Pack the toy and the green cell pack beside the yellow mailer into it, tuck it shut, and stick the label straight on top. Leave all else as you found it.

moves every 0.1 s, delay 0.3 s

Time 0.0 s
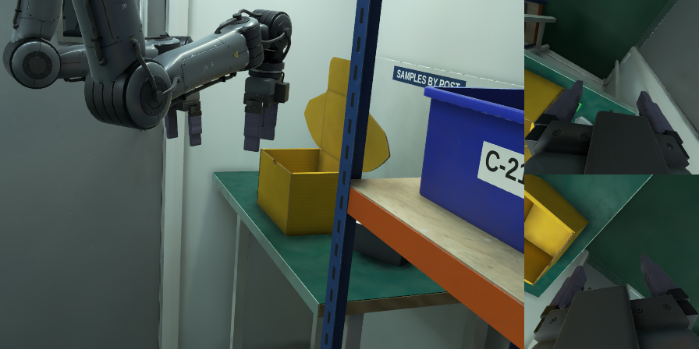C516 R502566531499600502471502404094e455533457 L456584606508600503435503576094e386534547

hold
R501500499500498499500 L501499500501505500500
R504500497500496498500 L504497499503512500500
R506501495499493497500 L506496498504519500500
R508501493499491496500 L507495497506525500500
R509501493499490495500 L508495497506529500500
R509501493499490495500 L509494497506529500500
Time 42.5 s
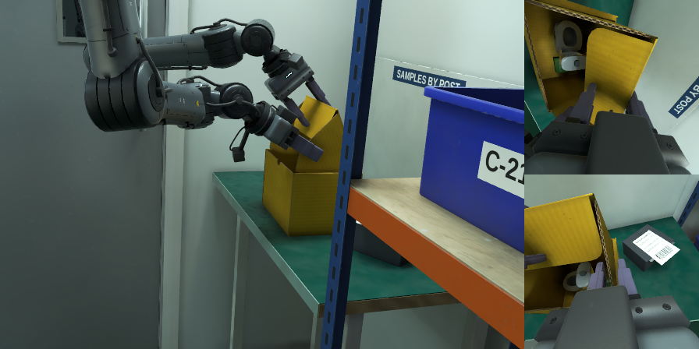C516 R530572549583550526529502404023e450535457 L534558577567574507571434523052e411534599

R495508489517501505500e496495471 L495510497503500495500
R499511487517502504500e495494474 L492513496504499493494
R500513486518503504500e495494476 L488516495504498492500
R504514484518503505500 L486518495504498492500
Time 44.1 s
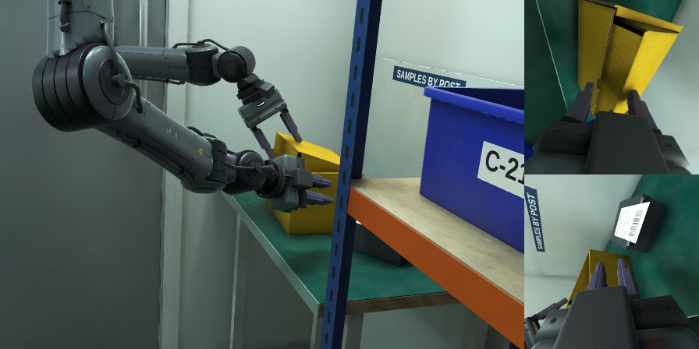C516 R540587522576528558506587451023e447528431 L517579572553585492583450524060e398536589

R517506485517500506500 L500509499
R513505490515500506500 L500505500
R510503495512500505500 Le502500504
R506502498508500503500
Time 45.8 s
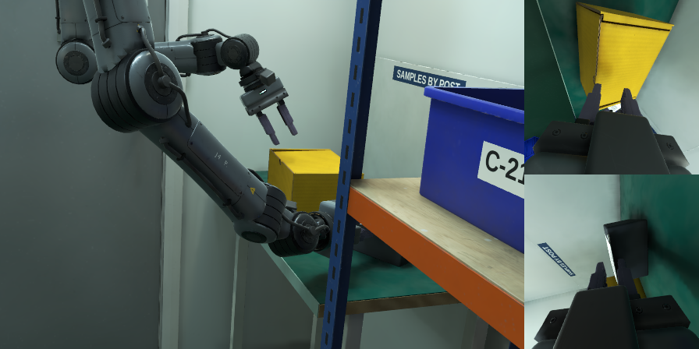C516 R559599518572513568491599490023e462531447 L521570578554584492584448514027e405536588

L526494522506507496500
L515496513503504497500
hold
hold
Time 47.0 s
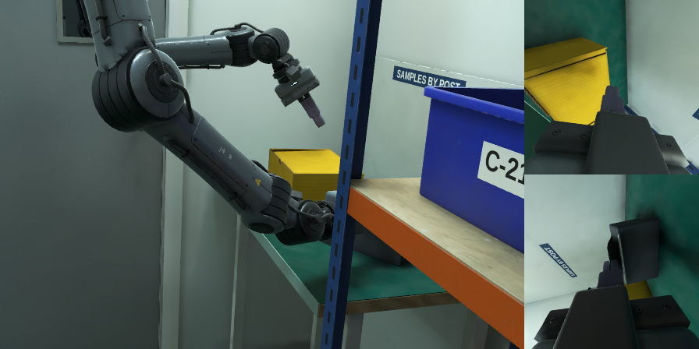C516 R560591519572514568491599490000e460529440 L539565593561579494579439493000e418533596

R492485509499516500500
R488489513499519500500
R486490514500519501500
R485491513500519502500
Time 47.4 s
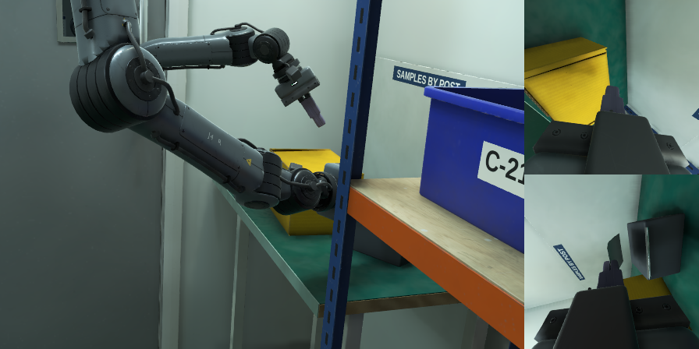C516 R559580520580515558489599490000e451531439 L539565593561579494579439493000e418533596

R484490511499519502500
R482489511499518501500
R482489511500518501500e481503542
R481489511500519500500e483500546
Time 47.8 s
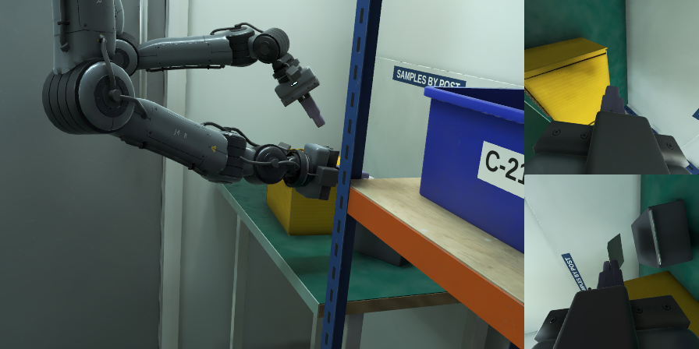C516 R552576526593517533484599493000e439535454 L539565593561579494579439493000e418533596

R481489510500518500500e485497548
R483492509500515500500e488496540
R488494506500511500500
R494497503
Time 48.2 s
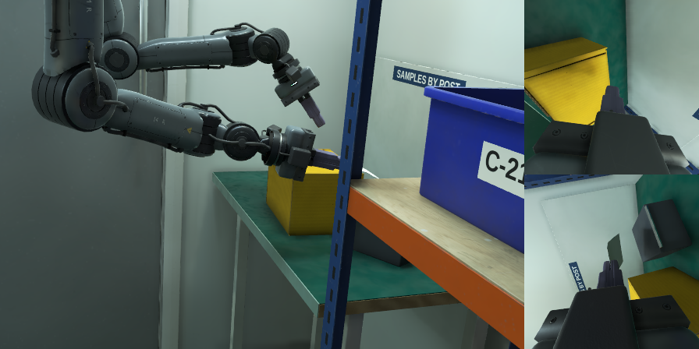C516 R544571530598518506482598497000e431535472 L539565593561579494579439493000e418533596

R499499501500502499500
hold
R500500500500500500500
hold
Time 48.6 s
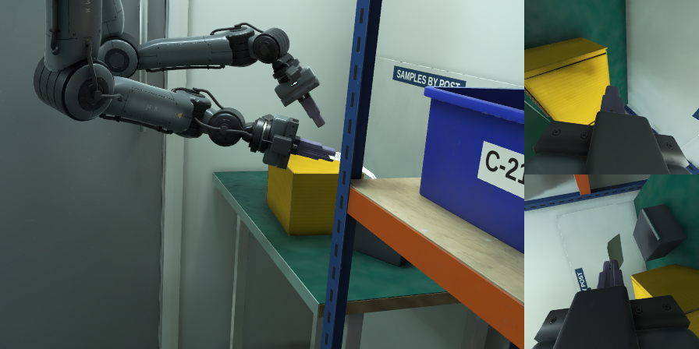C516 R539569532598518494482598500000e428534481 L539565593561579494579439493000e418533596

hold
Re507501496
Re513502492
Re514502492
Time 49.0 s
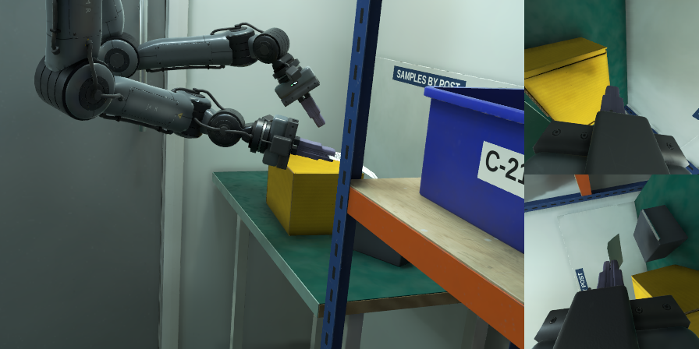C516 R539569532598518493482598500000e428534481 L539565593561579494579439493000e418533596

R501500500
hold
hold
hold
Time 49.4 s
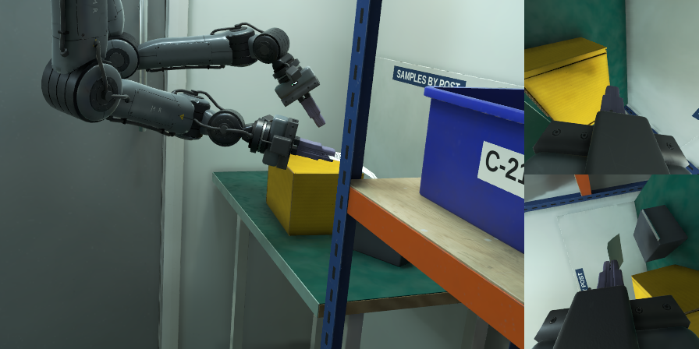C516 R539569532598518493482598500000e433535478 L539565593561579494579439493000e418533596

L501500497 B500501501
L503500493501501500500 B500502504
L505500490501502500500 B500503508
L507500487500502500500 B499504511
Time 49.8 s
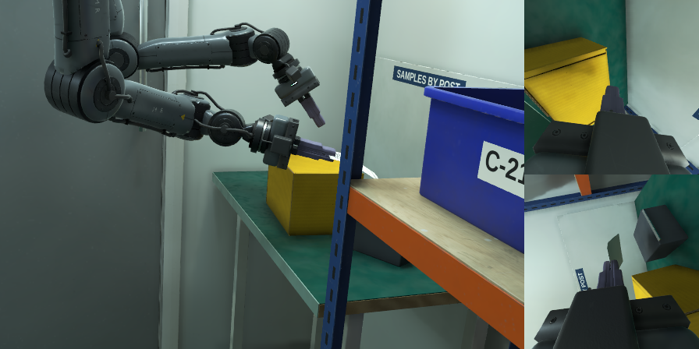C516 R539569533598518493482598500000e433535478 L539565593561579494579439493000e418533596

L509499482500503500500 B499506513
L510499478500503500500 B499507516
L511500476500504500500 B499508518
L513500474500504500500e513497498 B499509520
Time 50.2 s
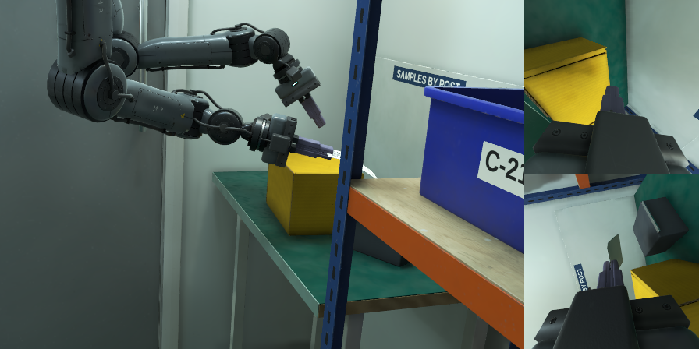C516 R538569538598518496482598499000e434535481 L539565592560579495579439492000e418532597

L513500472500504500500e514496498 B499510521
L513499471500504500500e514496495 B499510522
L513500470499505500500e514496493 B499509522
L514500470499505500500 B499509521
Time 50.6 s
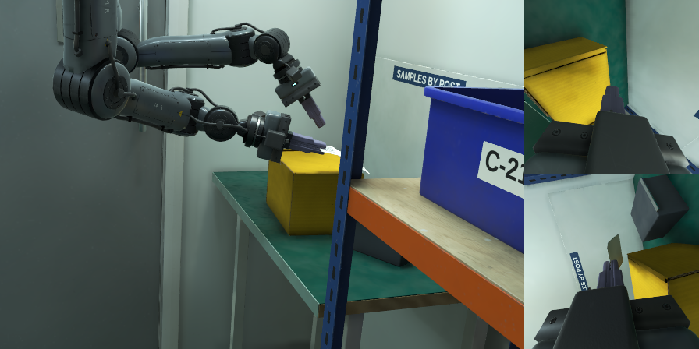C516 R535569550598518502482598498000e434535486 L539565593560580495579439492000e417531600

L514500471500504500500 B499509521
L513499474500504500500 B499509520
L511500476500504500500 B499508518
L510500478500503499500 B499508516
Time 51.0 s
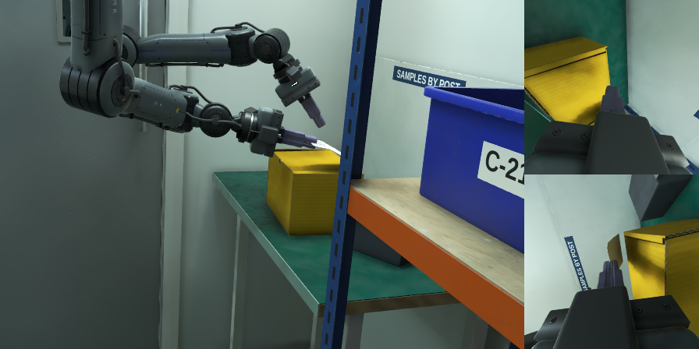C516 R531569562598518509482598497000e435535491 L539565592560580494579439493000e417529602

L508501481500502500500 B499506514
L506500485500502500500 B500505512
L506499489500502500500 B500504508
L504500494 B500502505
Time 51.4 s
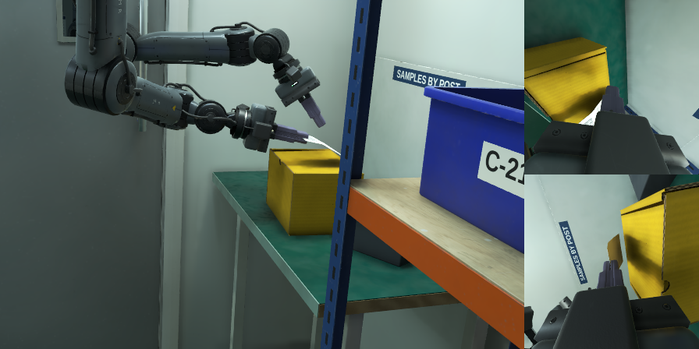C516 R527569571597518514482598496000e435535496 L539566593560580495579439493000e416527603

L501500497
hold
hold
hold
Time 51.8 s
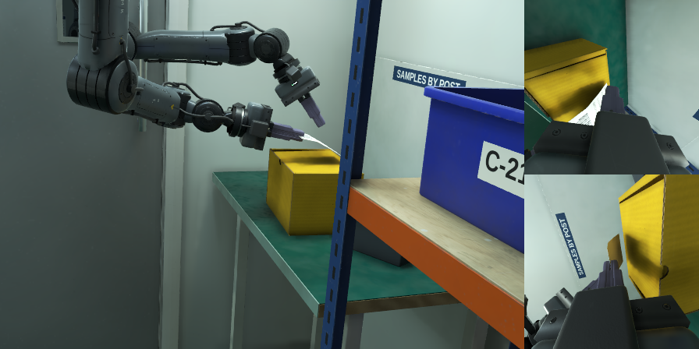C516 R526569574597518515482598496000e435535497 L539565593560580495579440493000e416526603

R498507500 L504503494
R497514500 L508506487
R497517500500500499500 L512509480
R498517500 L514511477
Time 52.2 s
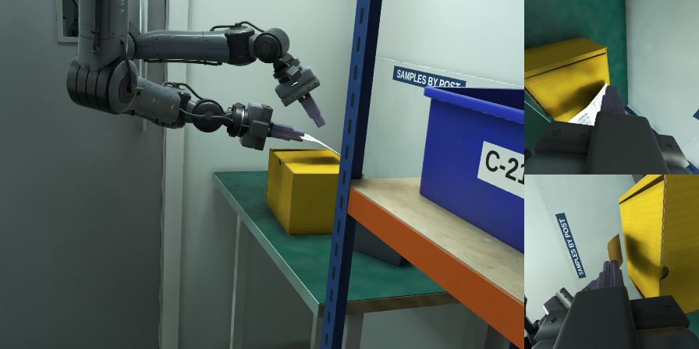C516 R526570574597518515482598496000e435535497 L540566592560580495579440493000e417526602

R499515500 L514513477
R499511500 L512515480500499500500
R499506501 L508520487
L503522494
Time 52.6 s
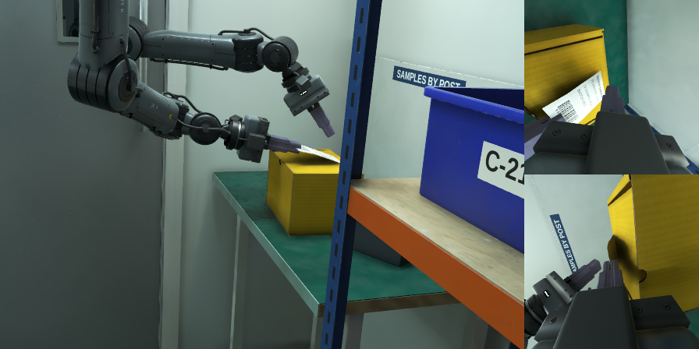C516 R525577574597517515483599496000e435534500 L546571583560580495579440493000e423523599

L500520499
L500515500
L500510500
L500506500
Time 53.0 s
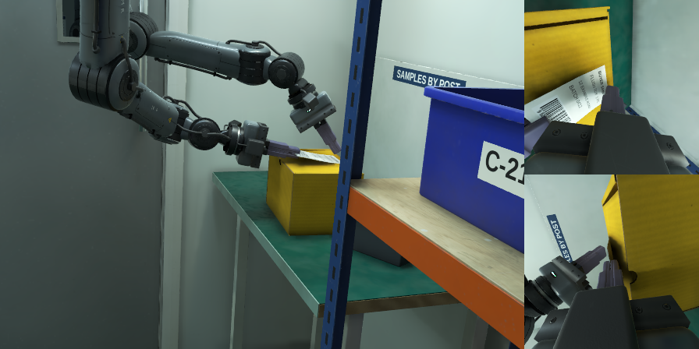C516 R525579574597517515483599496000e435534501 L548580579560580495579440493000e427521596

hold
hold
R499500499500500500514
hold
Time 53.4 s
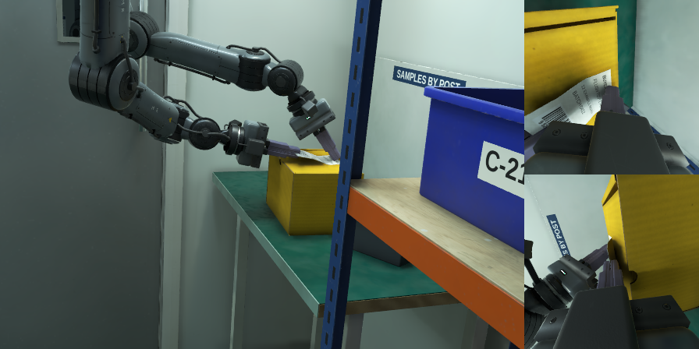C516 R525579574597517515483598496000e435534501 L548582579561579495579439493000e427521596

hold
hold
hold
R500500500
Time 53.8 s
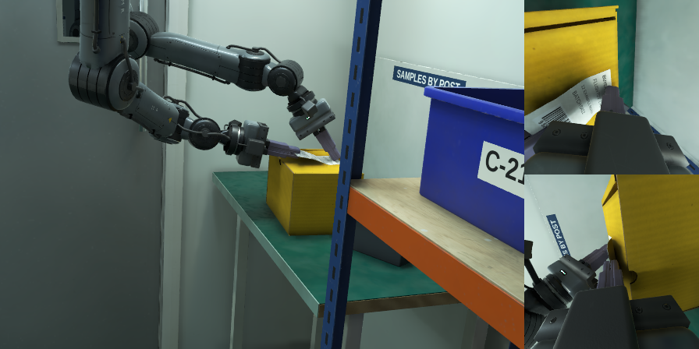C516 R525579574597517516483598496010e434534501 L548582579561579495579439493000e427521596

R499499500
R493497498
R485496495
R476497491
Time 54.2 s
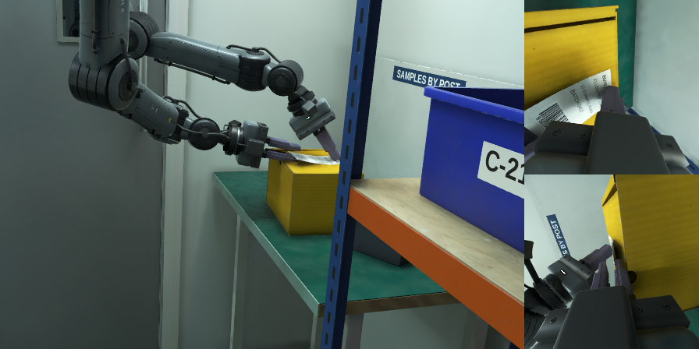C516 R525579574597517515483599496015e434534501 L548582579561579495579439493000e427521596

R470498487e483500483
R472504485e486500484
R479510487
R492519492
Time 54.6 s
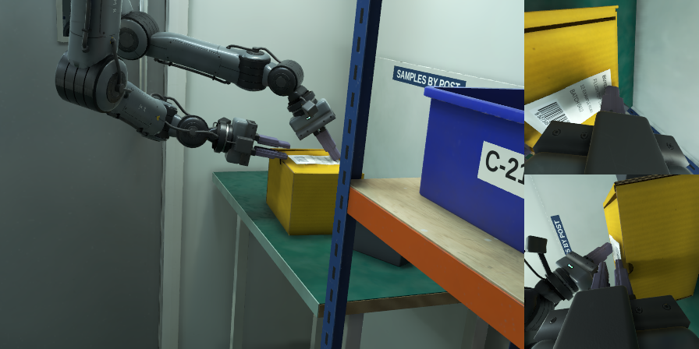C516 R515578570597518516483598496015e428534495 L548582579561579495579439493000e427521596

R503526495
R510522498
R511514500 L499504500
R510507501 L495504499e498501504
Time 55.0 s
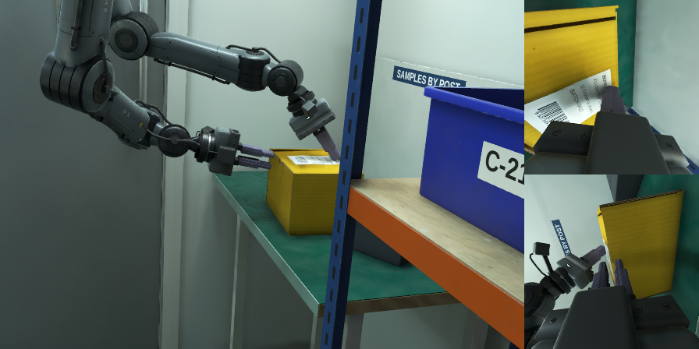C516 R511585566597517516483599496015e426534495 L548582579561579495579439493000e427521596

R508502501 L491504498
R504500501 L485505497
L481505496
L480505496
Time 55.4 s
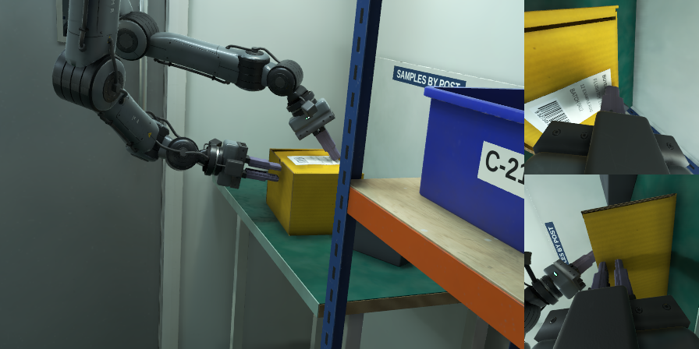C516 R515589567597517515484599496015e429534498 L547581579561579495579439493000e426522597

L480505496
L479505495
L479505496
L480505496
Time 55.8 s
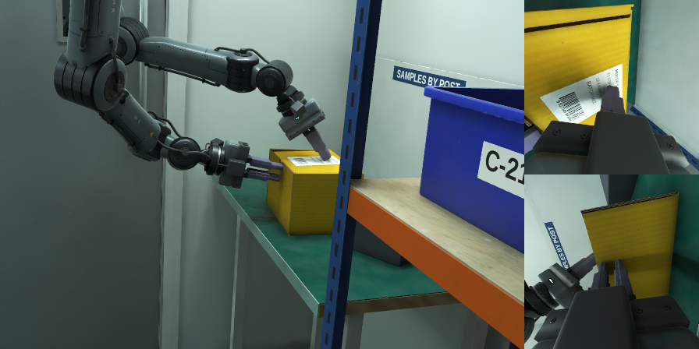C516 R515589567597517516483599496015e429534498 L540582577561579495578438493000e419526598

L480505496
L480505496
L480505496
L480506495e486505504
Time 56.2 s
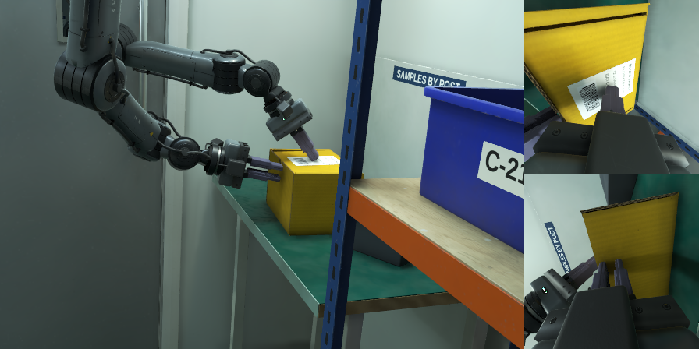C516 R515589567597517516483599496015e429534498 L533582576562579495578438493000e412529599

L480505495
L482505496
L486505497
L491505498
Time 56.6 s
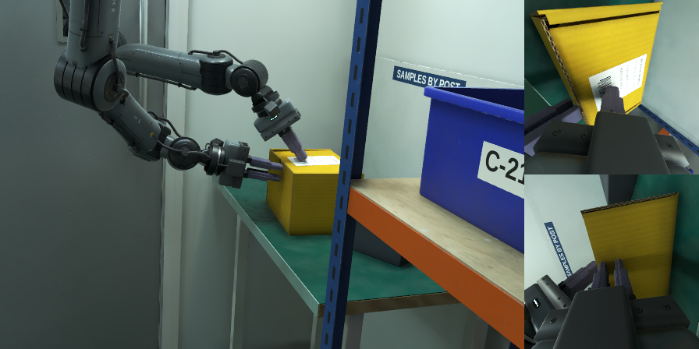C516 R515589567597517516483599496015e429534498 L527582574562579495578438493000e406531601

hold
hold
L495491500500500502513
R498501498500500500518 L494477501500500502538
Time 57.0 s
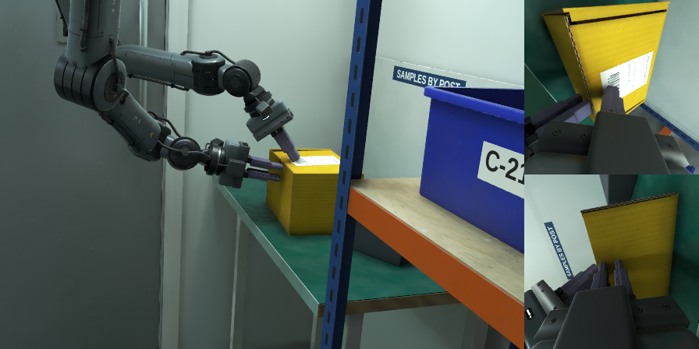C516 R515589567597517516483599496015e429534498 L524582573562579495578438493000e403532601

R486501491 L493464505
R474500483500500500536 L487461507500500501540e489503503
R467501479 L482463507500500501540e488503502
R470500480 L485467506500500500535e489502498
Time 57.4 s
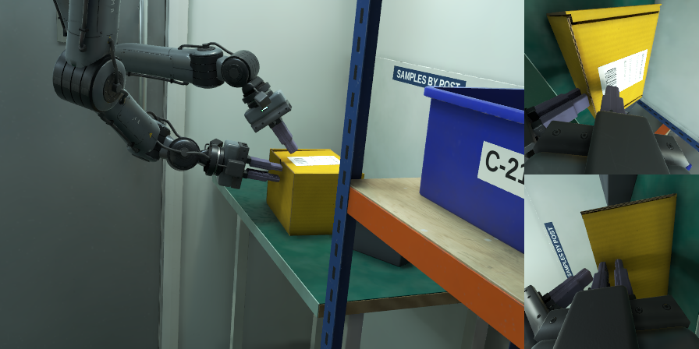C516 R513589565597517516484599496018e428534496 L522573574560579495579439493010e401533601

R483499488 L492480504e494501497
R495500496
hold
hold
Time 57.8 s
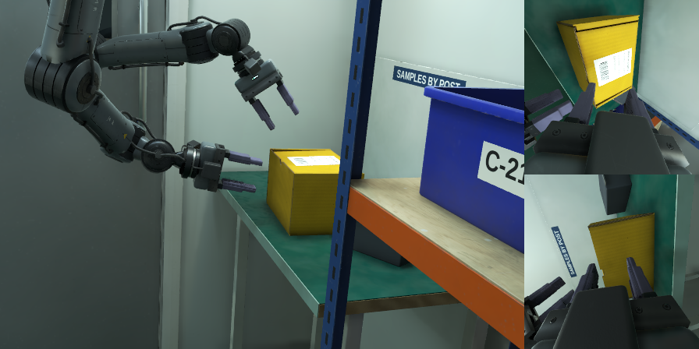C516 R501589557597517516483598496051e420533488 L516560577560580495580440493060e397534601

hold
hold
hold
hold
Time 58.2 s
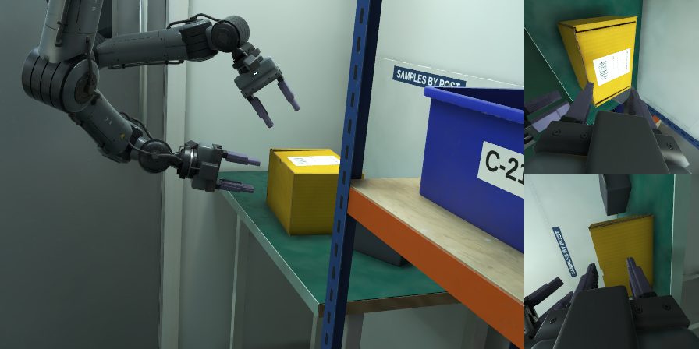C516 R501589557597517516483599496051e420533488 L516560577560580495580440493060e397534601

hold
hold
hold
hold
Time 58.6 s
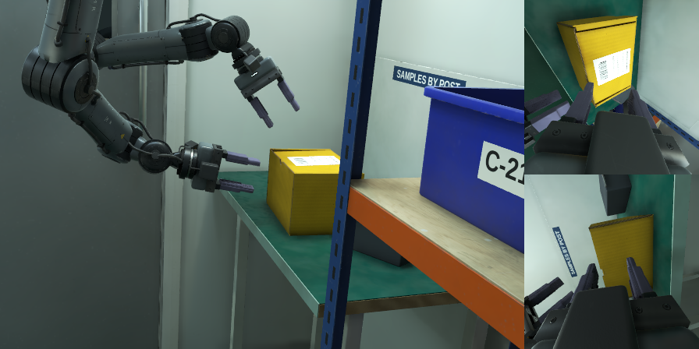C516 R502589557597517516483599496051e420533488 L516560577560580495580440493060e397534601

hold
hold
hold
hold
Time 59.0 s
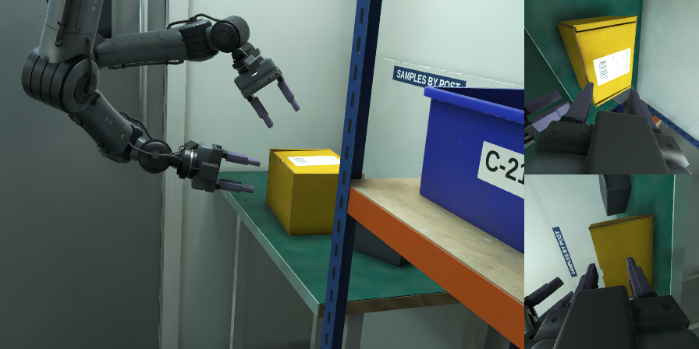C516 R502589557597517516483599496051e420533488 L516560577560580495580440493060e397534601

done
